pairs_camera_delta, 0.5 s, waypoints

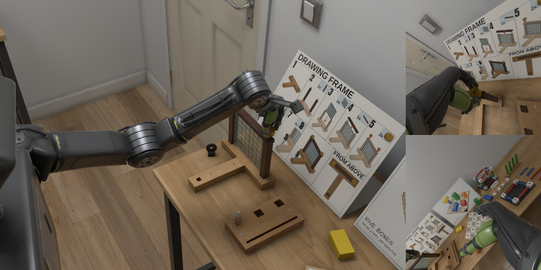R 174 287 726, 17 -35 92, 93 38 -3, 96, tips 15 -12 123, 21 106 124, 4 106 125, -13 107 122, -28 104 102. L 179 -16 1257, 0 74 67, -50 58 -64, 23, tips 15 -27 124, 23 -63 125, 6 -65 125, -10 -43 56, -22 -42 51. Base. Camera 1052, -1 -74 -68

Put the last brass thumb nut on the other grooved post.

R: position x=+0 y=+0 z=+0 rotation rx=-0.1 ry=+0.1 rz=-0.1 | L: position x=+0 y=+3 z=+3 rotation rx=+0.5 ry=-0.3 rz=-0.4 grip=-14 thumb thumb_x=+1 thumb_y=-12 thumb_z=-3 index index_x=-1 index_y=+6 index_z=-2 middle middle_x=+0 middle_y=+5 middle_z=-2 ring ring_x=+0 ring_y=+0 ring_z=+0 little little_x=+1 little_y=+1 little_z=+0 | base forward=+0 left=+0 turn_left=+0.0
